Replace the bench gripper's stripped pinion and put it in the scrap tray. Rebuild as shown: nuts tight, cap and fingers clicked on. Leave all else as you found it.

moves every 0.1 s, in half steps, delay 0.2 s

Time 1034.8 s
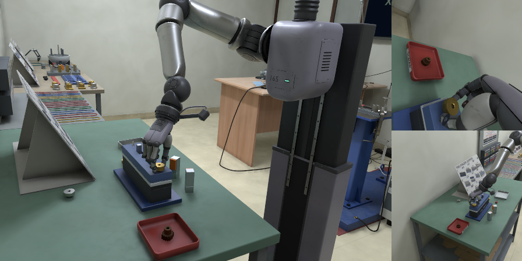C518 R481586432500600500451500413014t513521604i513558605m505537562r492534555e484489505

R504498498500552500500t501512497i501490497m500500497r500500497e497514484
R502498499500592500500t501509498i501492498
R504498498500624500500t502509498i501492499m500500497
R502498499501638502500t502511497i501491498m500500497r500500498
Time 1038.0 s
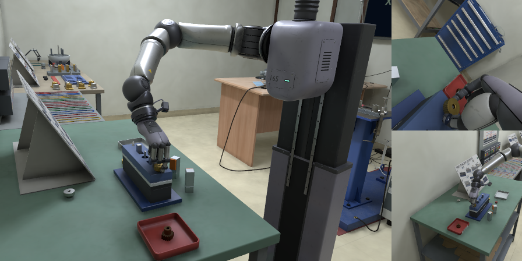C518 R481586432501600500557499418011t509524604i513557605m505538553r492536547e479509515

R502498499501498502500t506511497i501489497
R502498499501496502500t502504499i500496499
R502498499501490502500t500499500i500501500
R502498499500482500500t500498500i500502500
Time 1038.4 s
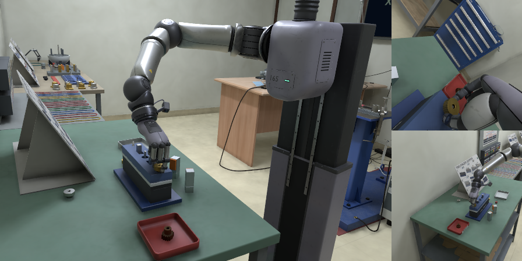C518 R481586432500600499557499418012t510523604i513557605m505538553r492536547e479509515

R502498499500464500500t500497500i500503500
R502498499500446500500t500497500i500503500
R504498498500432500500
R504498498500430500500t501497500i500501500m500499503r500499503
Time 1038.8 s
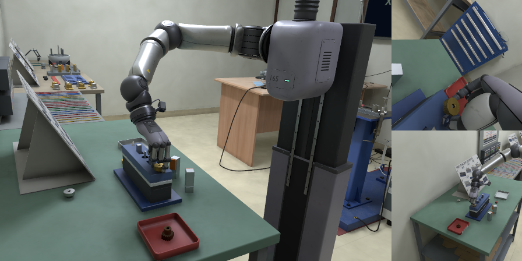C518 R481586433500600500572500431017t509520604i513561605m505538553r492536547e479511513

R504498498500448500500t502497500m500500505r500499504
R502498499500470500500t502498501m500500505r500499505
Rt502499501m500500505r500499505
Rm500499504r500499504
